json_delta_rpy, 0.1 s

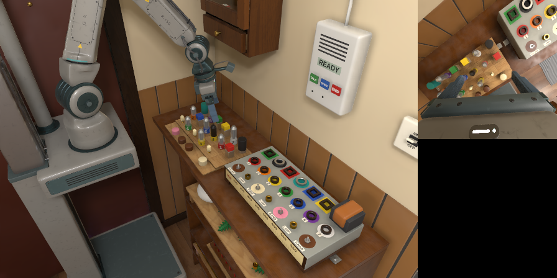R 467 -127 191, 18 -10 -98, -48 -88 0, 110. Base. Camera 39 -954 776, 34 72 -61, 88 -46 -5

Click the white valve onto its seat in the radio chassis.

{"arm": {"position": {"x": 8.1, "y": 1.2, "z": -5.0}, "rotation": {"roll": -0.7, "pitch": -0.8, "yaw": -0.5}, "grip": 0.64}}
